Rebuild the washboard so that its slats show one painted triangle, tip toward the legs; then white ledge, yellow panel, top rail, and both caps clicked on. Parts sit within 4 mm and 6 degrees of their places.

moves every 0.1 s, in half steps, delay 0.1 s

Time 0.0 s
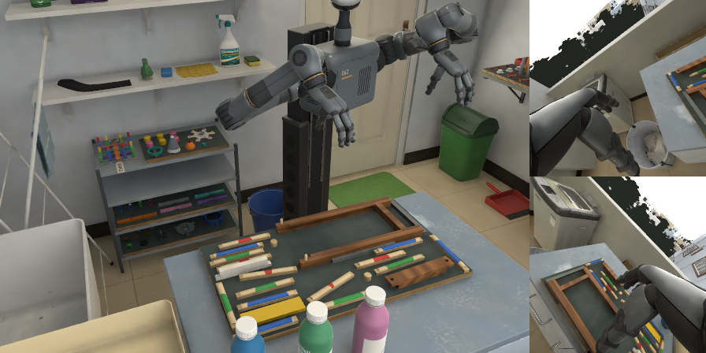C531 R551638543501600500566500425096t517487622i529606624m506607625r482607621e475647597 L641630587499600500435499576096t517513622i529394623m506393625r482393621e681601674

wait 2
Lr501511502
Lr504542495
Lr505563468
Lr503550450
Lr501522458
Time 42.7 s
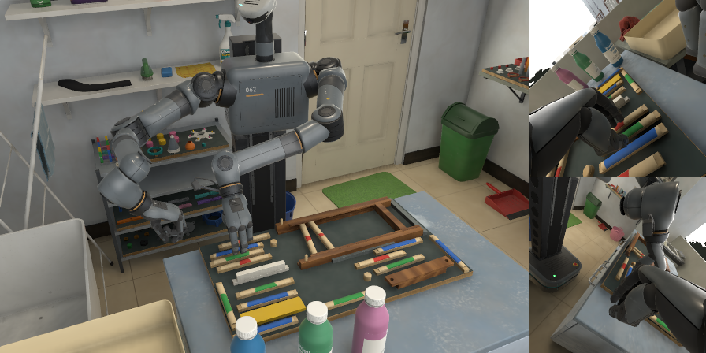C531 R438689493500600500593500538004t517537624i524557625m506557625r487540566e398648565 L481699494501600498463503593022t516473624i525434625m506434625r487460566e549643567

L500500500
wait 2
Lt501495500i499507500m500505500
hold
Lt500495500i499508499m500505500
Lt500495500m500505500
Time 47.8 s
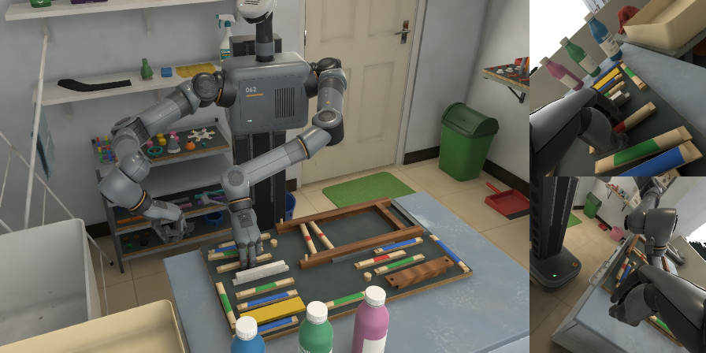C531 R438689493500600500593500538004t517537624i524557625m506557625r487540566e398648565 L486707489499600500463499593020t517471624i525435625m506435624r487459566e550647567

Lm500504500
Lt500498499i500501500m500500499
Lt501494498i500502499m500501499r500500498
Lt501492498i500503499m500502499r500500497
L500496500i500504499m500503499
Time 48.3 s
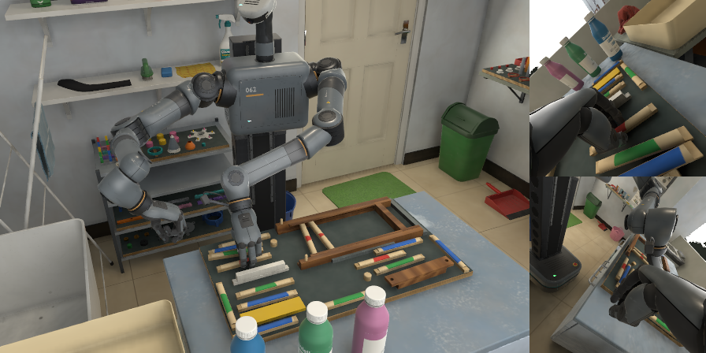C531 R438689493500600500593500538004t517537624i524557625m506557625r487540566e398648565 L486707489499600500463499593014t517469623i525439625m506439624r487459566e550647567

L500474500r500500497
L502452500500504500500t500493498i500505498m500504499r500500497
L517444507502522500500e554468492
L533448518502542500500r500500497e590470494
L546468523502556502500e611480504
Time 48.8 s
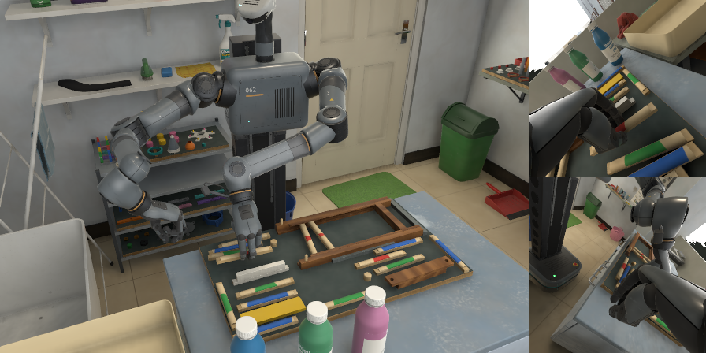C531 R438689493501600500593500538004t517537624i524557625m506557625r487540566e398648565 L487699489500600501470499595012t517468623i525440624m506439624r487459561e555643566

L550490525504564502500
L550498527504568502500i500504499r500499498
L550500527504568502500
L552502526504568504500
L550500527504568504500r500499499
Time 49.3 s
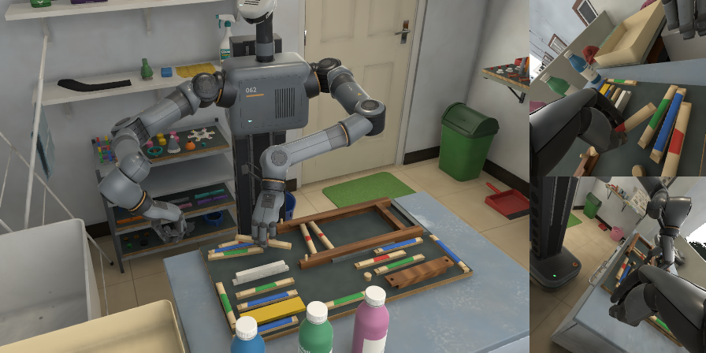C531 R438689493500600500593500538004t517537624i524557625m506557625r487540566e398648565 L499695495499600502522498597012t517468623i525440624m506439624r487459558e583640570

L552500526504568504500
L552502524504566504500
L552500524504566506500
L548502525504564506500
L537512519502550506500
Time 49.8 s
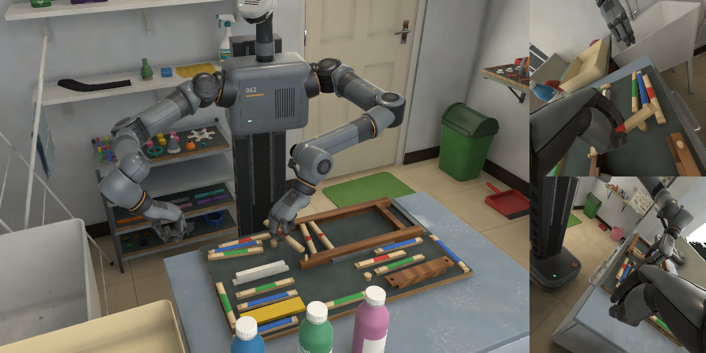C531 R438689493500600500593500538004t517537624i524557625m506557625r487540566e398648565 L513695502499600506576497565012t517468623i525440624m506439624r486458557e597637578

L525520512502534504500
L513516507502518502500
L502504502502506500500
hold
hold
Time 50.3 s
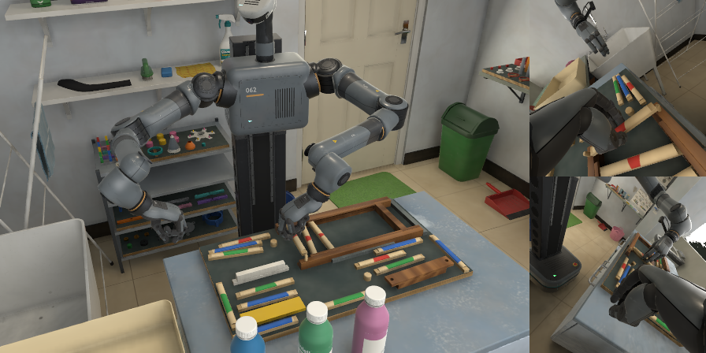C531 R438689493500600500593500538004t517537624i524557625m506557625r487540566e398648565 L520698506498600508593500536012t517468623i525440624m506439624r486458557e599640579

hold
hold
hold
L502500500
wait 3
L498500500496498500500
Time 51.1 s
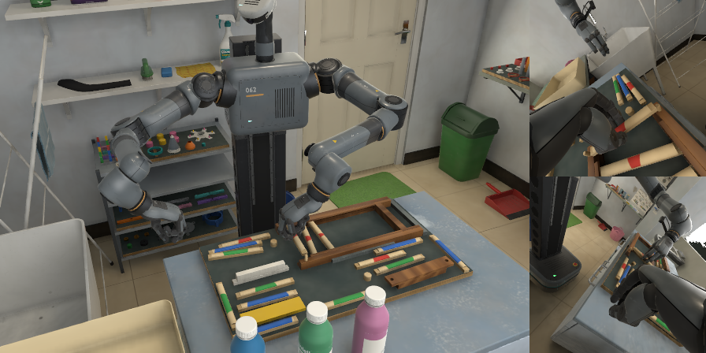C531 R438689493500600500593500538004t517537624i524557625m506557625r487540566e398648565 L520698506498600508593499536012t517468623i525440624m506439624r486458557e599640579

L496502498494498498500
L498510498e500496500
L500516500
L502516496
L502516496
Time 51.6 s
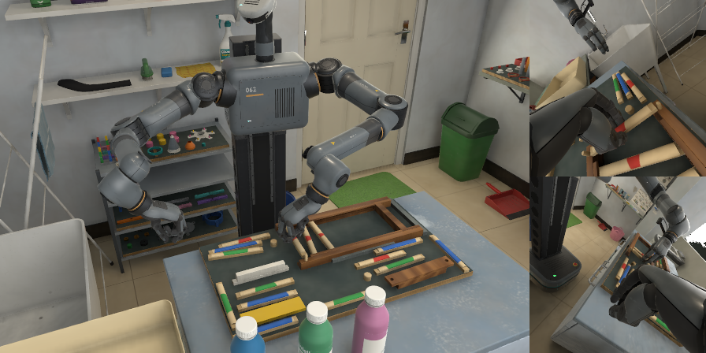C531 R438689493500600500593500538004t517537624i524557625m506557625r487540566e398648565 L520700506498600505593500537012t517468623i525440624m506439624r486458557e599640579

L502516498496500498500
L500518502492500497500
L500518504488500497500
L498516504488500497500
hold
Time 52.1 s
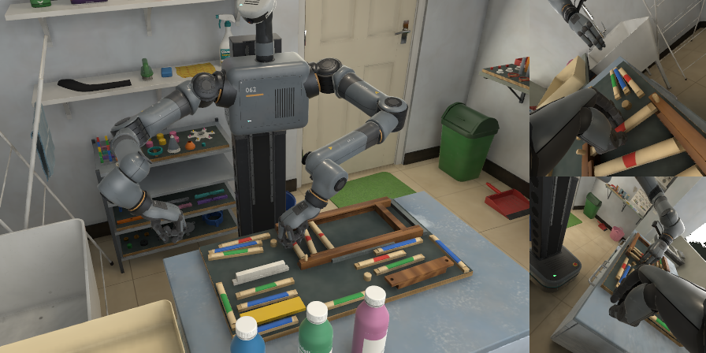C531 R438689493500600500593500538004t517537624i524557625m506557625r487540566e398648565 L520705505501600499593500537012t517468623i525440624m506439624r486458557e599642580

L498502502
Lt502492498i500503499
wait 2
R516502505500518500500 L500500498503500492500t501496499i500502499m500502499
R535506510500538500500 L500498494507500485500t499500500i500501500m500501500
R549508513500554498500e465496543 L499494492510500477500t500501500i500499500m500499500
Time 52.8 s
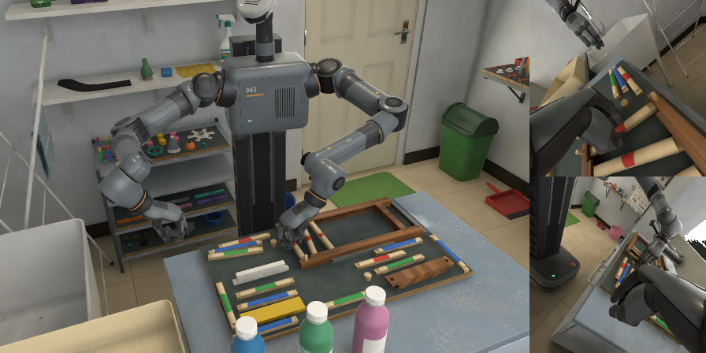C531 R439689493500600500593500536004t517537624i524557625m506557625r487540566e397649566 L520706505502600497593499537012t517468623i525440624m506440624r486458557e599642580

R557508514498566498500e460488551 L499492490514500473500t500501500i500498500m500498500
R563508516498572498500e461484551 L499490488516500471500t500502500i500497500m500497500
R565508517498572498500 L503490492514500471500t500503500i500496500m500496500r500501501
R565508517498570498500 L524492502509500479500r500501505
R567508517498570498500 L547494515505500488500i500498500m500498500r500502506
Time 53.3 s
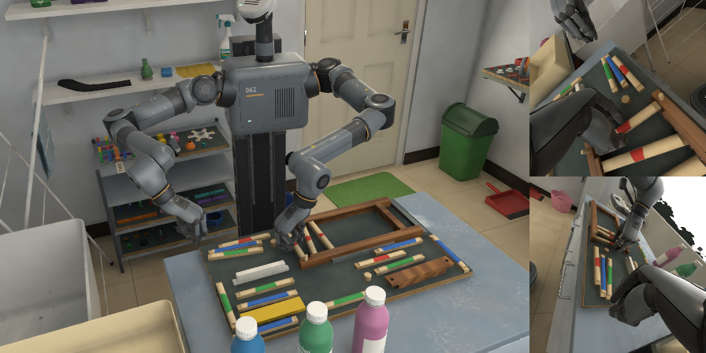C531 R453692497500600500598500479004t517537624i524557625m506557625r487540566e388646578 L521704503525596509590473535017t517471624i525437624m506437624r486458557e587636572

R572508519498570498500 L556498520r500501505e537486517
R574508519496572498500 L547496517r500500503e535486518
R569510517496572498500 L527476508r500500502
R563512516496568496500 L510454503
R547518513496554496500 L519440507500500504500r500500501
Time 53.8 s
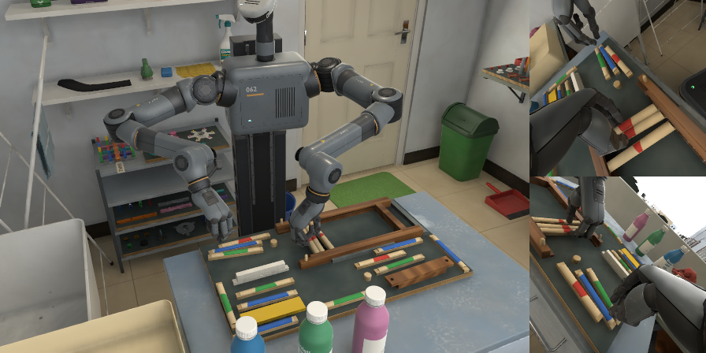C531 R473695502500600500558500419004t517537624i524557625m506557625r487540566e388649579 L533701507532594513587465534022t517473624i525435624m506434624r487459564e594632575

R533522510498538498500 L543440515498500506500r500500501
R521514507500520500500 L570460527497500510500i500499500r500500502
L589486534495500514500e575494563
R502500500 L597500535495500514500e573494573
L595500533497500514500
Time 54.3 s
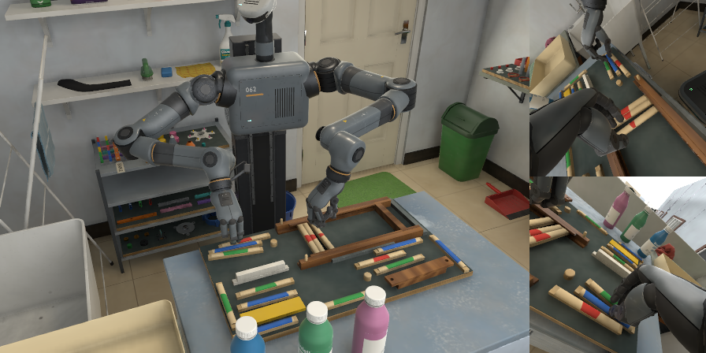C531 R481699504501600499531499405004t517537624i524557625m506557625r487540566e395660576 L546689512525596509590473535022t517473624i525434624m506434624r487460566e608627586

L593500534497500514500
L593500534495500514500
L595500535495500514500
L597500535497500514500
L595502533497500514500e524488562
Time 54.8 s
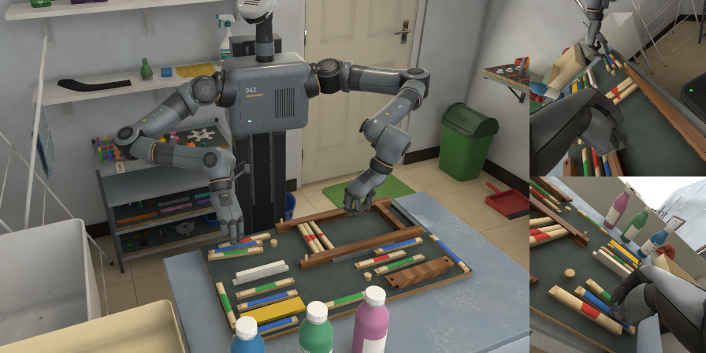C531 R481699504501600499531499405004t517537624i524557625m506557625r487540566e395660576 L572689521512599504593488536022t517473624i525434624m506434624r487460567e623627607

L588502532495500514500
L572500525497500512500
L551500518499500508500
L527500510
hold
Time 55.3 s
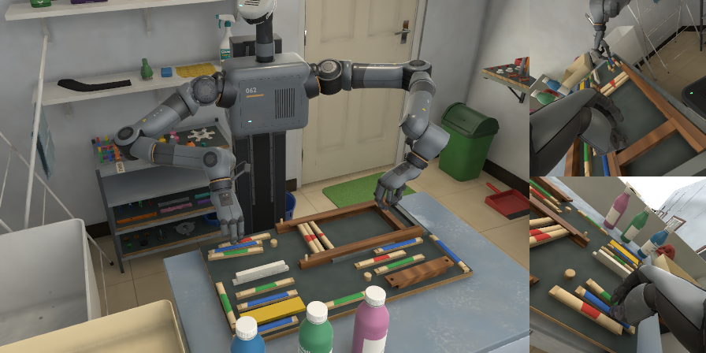C531 R481699504501600499531499405004t517537624i524557625m506557625r487540566e395661576 L592689529500600500593500536022t517473624i525434624m506434624r487460567e628625621

hold
hold
hold
hold
hold
R502500502
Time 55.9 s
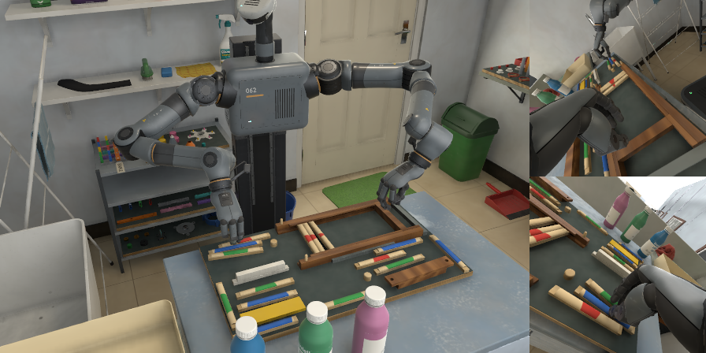C531 R481699504501600499531499405004t517537624i524557625m506557625r487540566e395661576 L594689529499600500593501536022t517473624i525434624m506434624r487460567e628625621

hold
R500498500
hold
hold
R500514500 Lt500495500i500504500m500504500
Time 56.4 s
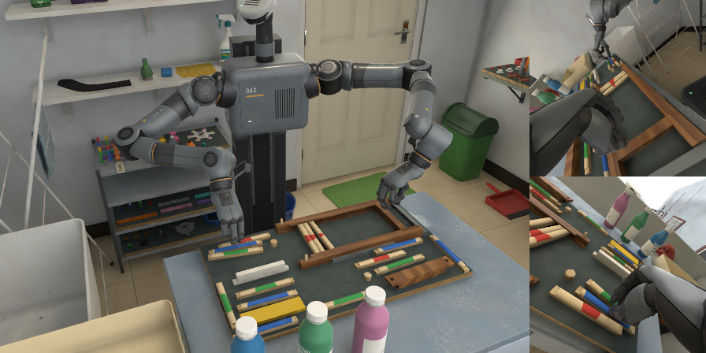C531 R481699504501600499531499405004t517537624i524557625m506557625r487540566e395661575 L594689529500600500593501536022t517473624i525434624m506434624r487460567e628625621

R500526498
R500528500 Lt500495500i500504500m500504500
R502524498 Lt500496500i500504500m500504500
R507514485 Lt500496500i500504500m500504500
R512504471 Li500504500m500504500
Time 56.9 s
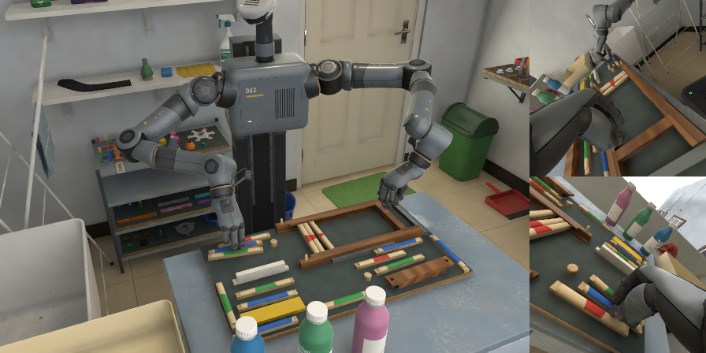C531 R481704503501600499531499405004t517536624i524557625m506556624r487540566e396663576 L594689529500600500593501536010t517466624i525439624m506440624r487460567e628625621

R513502463 Lt500497499i500501500m500501500
R512502465 Lt501493498i500503499m500503499r500500497
R507502479 Lt500499500i500501500m500501500r500501500
R504500496m500502500 Lt500498499i500502499m500502499r500500499
R501484508 Lt500496499i500502499m500502499r500500497
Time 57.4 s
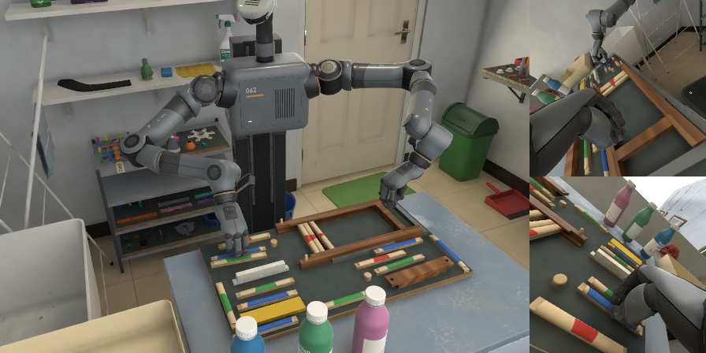C531 R484704496501600499531499405004t517536624i524557624m506556624r487540566e400665571 L594689529500600500593500536001t517461622i524443624m506444624r487460565e628625621

R503468520t500502499 Lt500502501i500500501m500499501r500500501
R509470547500496500500t500501500e485482509
R515484571502492502500 Li500499501
R513502563504492502500t500499500m500499500
R509516541504494500500
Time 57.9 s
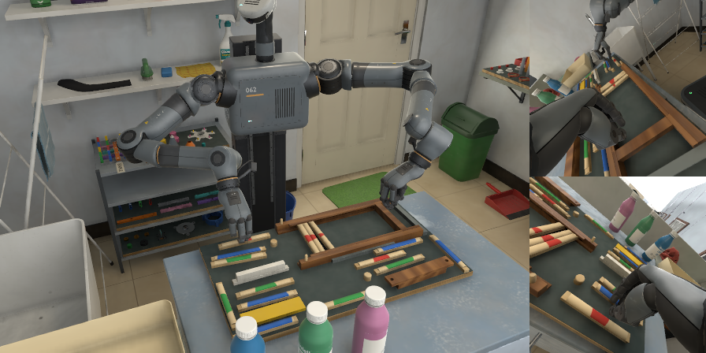C531 R486699508501600500535500406004t517537624i524557624m506558624r487540566e397662573 L594689529499600500593501536003t517463623i524443625m506443625r487460566e628625621

R505514518
hold
hold
hold
hold
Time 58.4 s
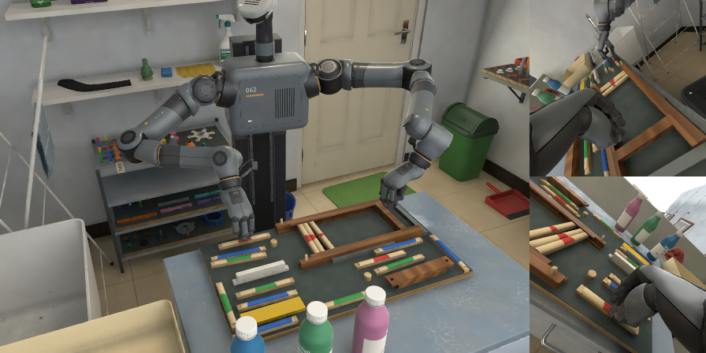C531 R487701511501600501537501407004t517536623i524557624m506557624r487540566e397663575 L594689529500600500593501536003t517463624i524443625m506443625r487460566e628625621

hold
hold
R498500500
R498500500
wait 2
R500502500t500494500i501507500m500507500
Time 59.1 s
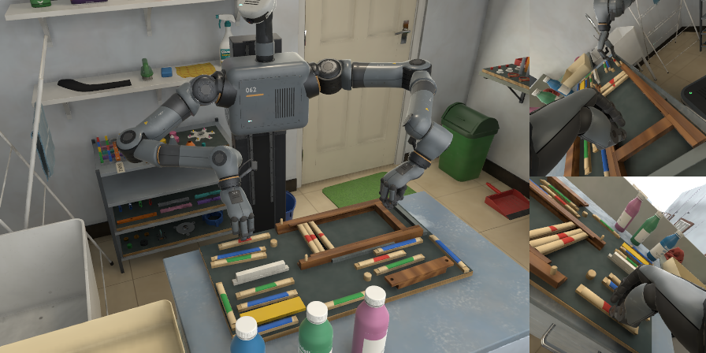C531 R487701511501600501537501407004t517536623i524557624m506557624r487540566e396663575 L594689529500600500593501536003t517463624i524443625m506443625r487460566e628625621

R500504500t500491500i501509500m500509500
R500504500
R500504500
R498512500
R498522502
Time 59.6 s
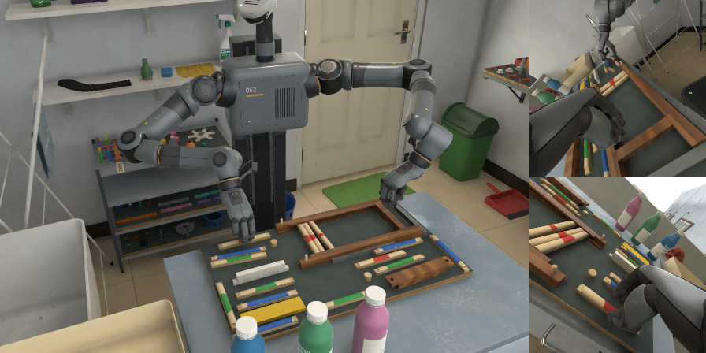C531 R487702511501600501537501407021t517528623i525566624m506566624r487540566e396663575 L594689529500600500593501536003t517463624i524443625m506443625r487460566e628625621

R498526502500502500500
R498524502
R500514500
hold
R500508500
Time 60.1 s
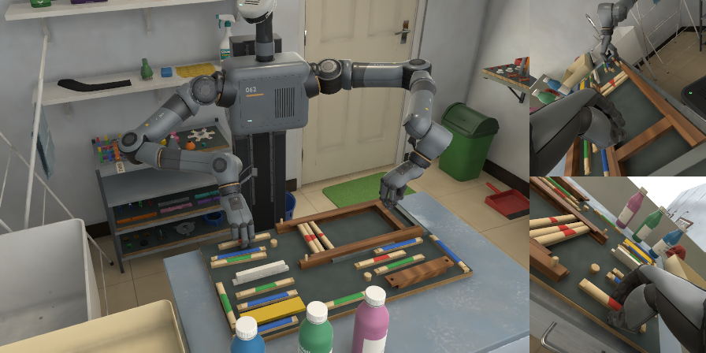C531 R486707511501600501536501407022t517527623i525566624m506566624r487540566e397665577 L594689530500600500593501536003t517463624i524443625m506443625r487460566e628625621

hold
Rt500502500i500499500m500498500
R500504500t500504500i500496500m500496500
R500502500m500496500
R500500500t500505500i500495500m500496500
Rt500504500i500495500m500497500
Rt500499500i500498500m500500501
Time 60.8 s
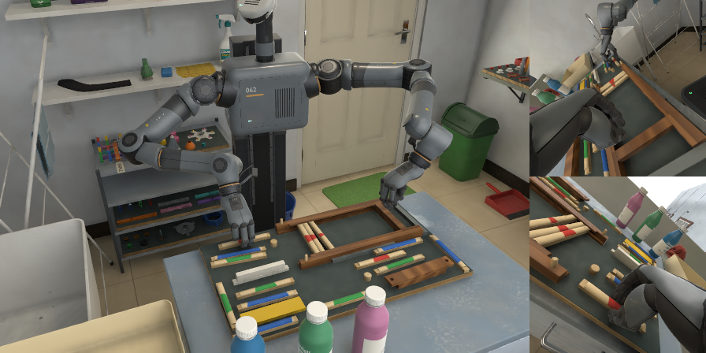C531 R487707511501600501536501407016t517530623i525564625m506562624r487540566e397665577 L594690529499600500593501536003t517463624i524443625m506443625r487460566e628625621

R498502502t501503499i500499499m500499499
Rt501507498i500497499m500496498r500500497
R500498500i500497499
R500476500i500496499r500500497
R502452500500504500500r500500497
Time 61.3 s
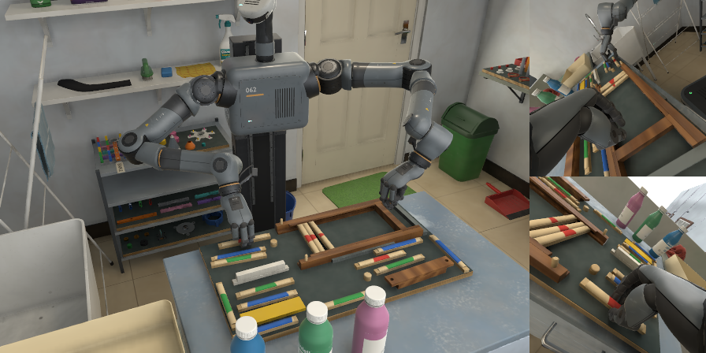C531 R487707511501600501536501407012t517532623i525562625m506561624r487540564e397665577 L594689529500600500593501536003t517463624i524443625m506443625r487460566e628625621

R518442497500522502500t500506499r500500497
R534446494502540502500r500500497
R546466493502554502500e578524438
R551490490502562504500t501507498i500496499m500496499r500501497e594526437
R553498490502566504500e606528442
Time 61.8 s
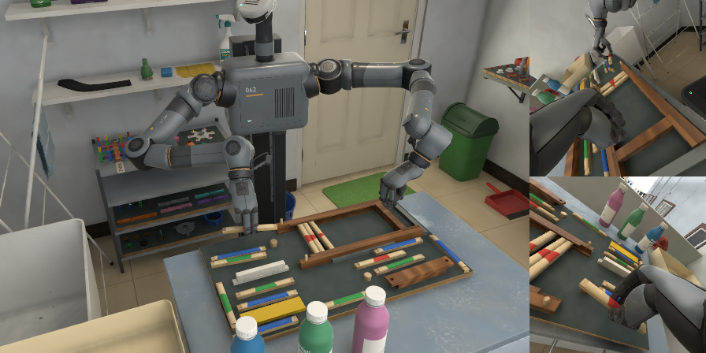C531 R492695511501600503509503400012t517532623i525561625m506561624r487540560e407667567 L594689529500600500593500536003t517463624i524443625m506443625r487460566e628625621

R552498492502566504500e611524452
R548498495502560504500r500501499e595492449
R548500493502556504500e561422430
R545500491500558504500e554368418
R541496487500562504500e567364433
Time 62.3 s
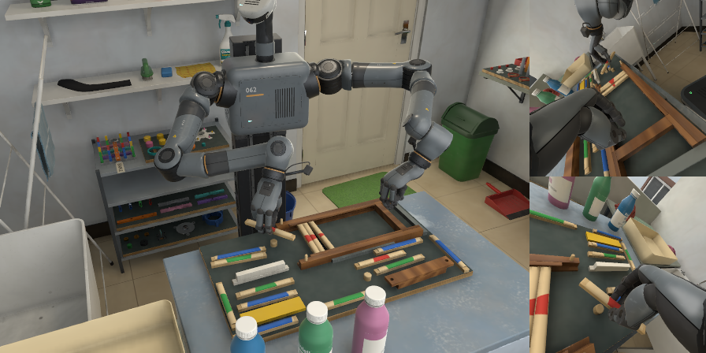C531 R506695509500600506453505412012t517532623i525561625m506560625r487542557e432664551 L594689529500600500593500536003t517463624i524443625m506443625r487460566e628625621

R545496487502564504500e587386456
R547496489502566504500e598412475
R540504493500554504500e587446490
R530514496500538502500e564480499
R516516497500522500500e534500504
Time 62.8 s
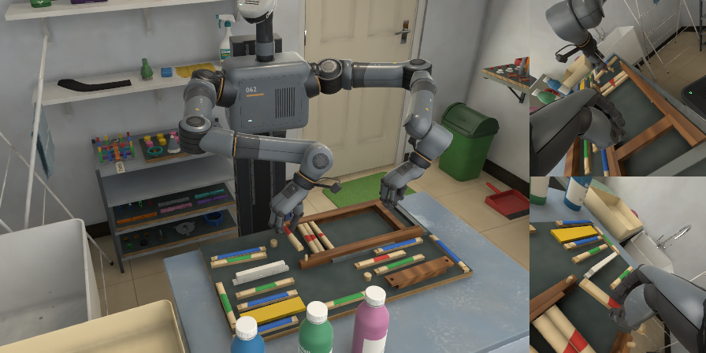C531 R517695506498600508414502449012t517532623i525561625m506560625r487542557e455637540 L594689529500600500593500536003t517463624i524443625m506443625r487460566e628625621

Re514502501
hold
hold
hold
hold
